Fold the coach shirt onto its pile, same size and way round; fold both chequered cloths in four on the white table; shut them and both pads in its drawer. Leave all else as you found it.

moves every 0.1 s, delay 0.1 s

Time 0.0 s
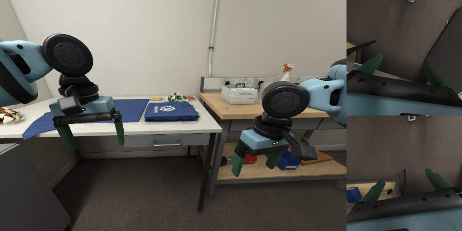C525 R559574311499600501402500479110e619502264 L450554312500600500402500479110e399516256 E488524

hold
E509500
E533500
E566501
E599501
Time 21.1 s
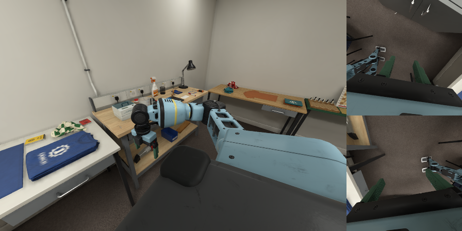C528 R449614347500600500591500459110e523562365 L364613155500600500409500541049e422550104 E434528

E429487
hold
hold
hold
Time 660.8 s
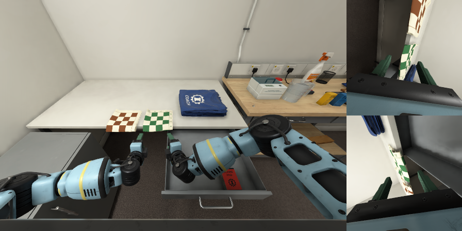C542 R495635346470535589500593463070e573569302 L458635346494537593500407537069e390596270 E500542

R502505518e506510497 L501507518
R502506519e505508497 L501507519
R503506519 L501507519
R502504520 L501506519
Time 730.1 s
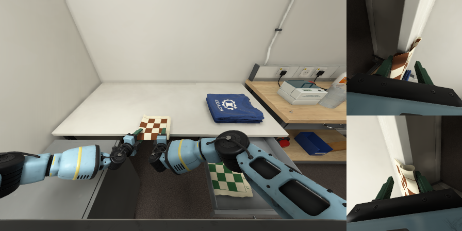C542 R488641362505531595500595469054e547581297 L453641362529529591500405531053e384579277 E500542

R500497497500500500495 L500497498500500500495
R501497497 L500498497
R500497497500500500495 L500497497500500500496
R500497498 L500497498
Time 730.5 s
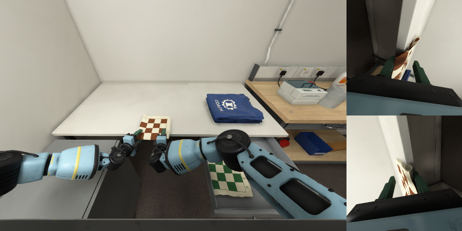C542 R488640361505531595500595469044e548580297 L453640361529529591500405531044e384578277 E500542

R500497498500500500495 L500497498500500500495
R500497498 L500496498
R500497498500500500497 L500496498500500500496
R500497499 L500497499
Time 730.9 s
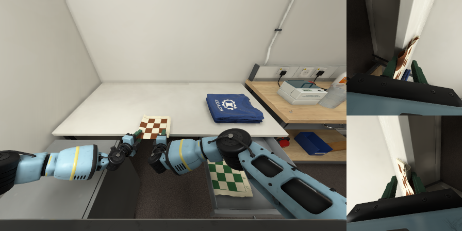C542 R488639360505531595500595469036e549579297 L453638360529530591500405531035e383577277 E500542

R500498499 L500498499
R500499499
R500499499 L500499499
hold
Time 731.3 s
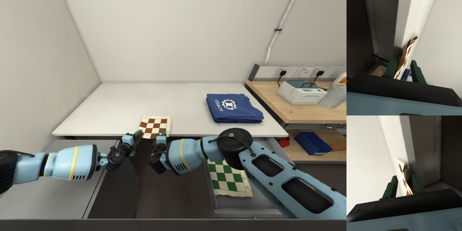C542 R488638359505531595500595469036e549579298 L453638359529530591500405531035e382577277 E500542

R500500500500500500497
R500500500500500500497
hold
hold
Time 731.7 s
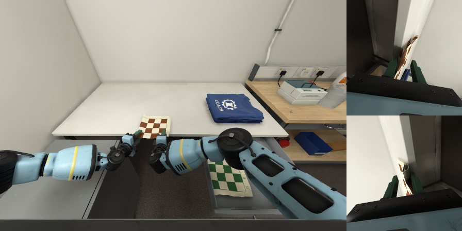C542 R488638359505531595500595469033e549579298 L453638359529530591500405531035e382577277 E500542

hold
R500502500500500500493 L500502500500500500490
R499504500500500500484 L500504500500501500482
R499504500 L501504499
R500504500501500499492 L501503499500500500492
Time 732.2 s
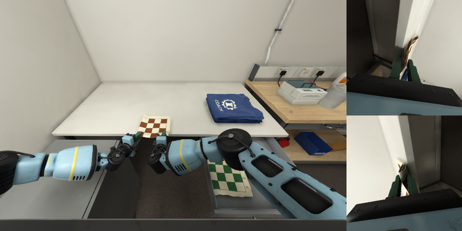C542 R488639359505531595500595469017e549580297 L453639359530530591500405531017e382577276 E500542

R500504499 L500503499
R500504499500500500495 L500504499500500500495
R500503499 L500503499
L500502499
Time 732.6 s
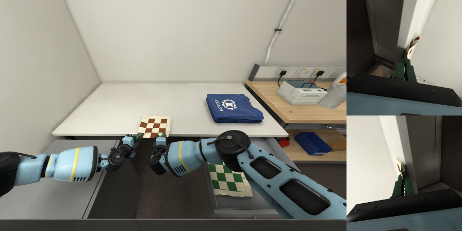C542 R488640359505530595500595470004e548581297 L453640359530529591500405531005e383578276 E500542

R500501500 L500501499
hold
hold
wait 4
R500498499498500500500 L500498500499500501500
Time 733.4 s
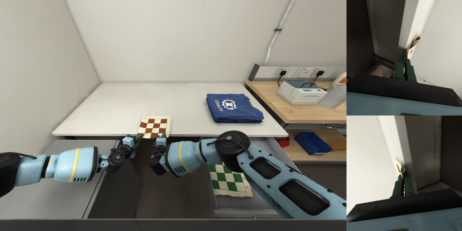C542 R488641359505530595500595470004e548581297 L453640359530529591500405531005e383579276 E500542

R500494498497500500500 L500495499498500501500
R501490497496500500500 L500490498496500500500
R500488496495500500500 L500488498495500500500
R500484497493501500500e506483508 L500484499493500500500
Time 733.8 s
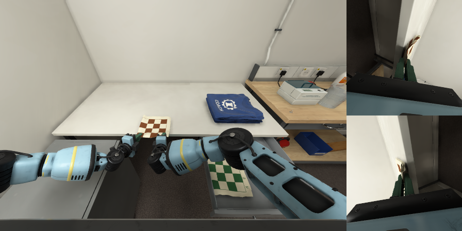C542 R488638358505535594500594465004e550579298 L453638358529533590500406535005e382576276 E500542

R501482499492501500500e507480508 L500482500492500500500
R500481500491500500500 L500480501491500500500
R500480501491500500500 L501480501491500500500
R501482501491500500500 L501482500491500500500e498472506
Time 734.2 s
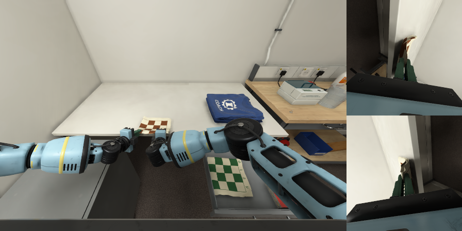C542 R487630358505546589500589454004e553571301 L453629358529544585500411546005e379567278 E500542

R500481501491500500500 L500481500491500500500
R500480500491500500500 L500480500491500500500
R500480500491500500500 L500480500491500500500
R500481500491500500500 L501480500491500500500
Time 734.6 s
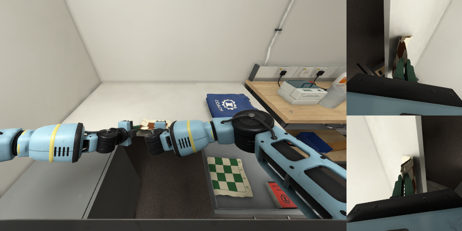C542 R488620358505558581500581442004e557563303 L453620358530556578500419558005e378553280 E500542

R501481500491500500500 L501480501491500500500
R501480499491500500500e504482503 L502480500491500500500
R501480499491500500500 L502480499492500500500
R501480499491500500500 L502480498492500500500
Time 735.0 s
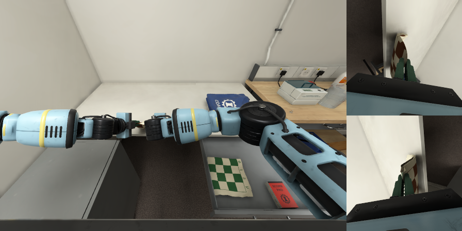C542 R488613358505567574500574433004e558558304 L454612358529564571500426567005e379543281 E500542

R502480499491501499500 L501480499491499500500e504477500
R502480498492501499500 L501480499491500501500e503482499
R501480498492500500500 L501480499491500500500e502486498
R501480499492500500500 L501479499491500500500e502488498
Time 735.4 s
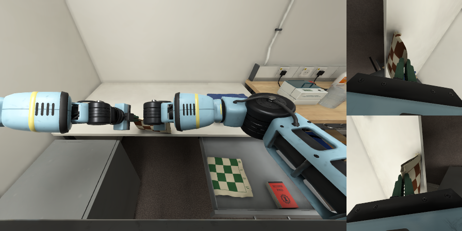C542 R488604357506576565500565424004e559552305 L454604357529572563501434575005e381533280 E500542

R502480499492500500500 L502480499492500500500e502491499
R505484497492500500500 L506485497493500500500e505491502
R510487497494500500500 L510487497494500500500e507492504
R516491495496500500500 L515491495495500500500e509493506
